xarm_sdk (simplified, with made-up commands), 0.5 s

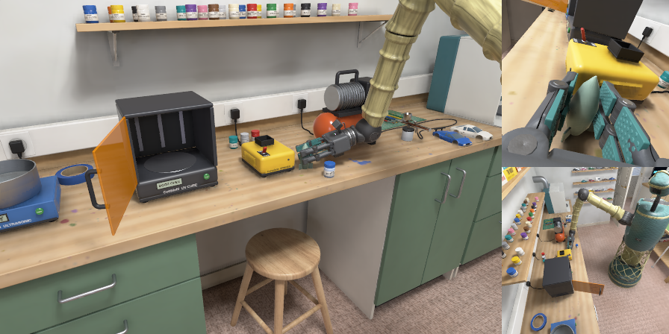R 577 -654 853, 84 47 -28, 49 -87 0, 32. Camera 400 377 1278, 31 -86 -41, -94 -33 -2
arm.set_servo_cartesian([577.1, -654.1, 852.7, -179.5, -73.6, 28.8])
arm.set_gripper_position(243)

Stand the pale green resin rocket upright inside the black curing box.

arm.set_servo_cartesian([572.1, -657.6, 874.6, -178.4, -73.1, 26.2])
arm.set_gripper_position(216)
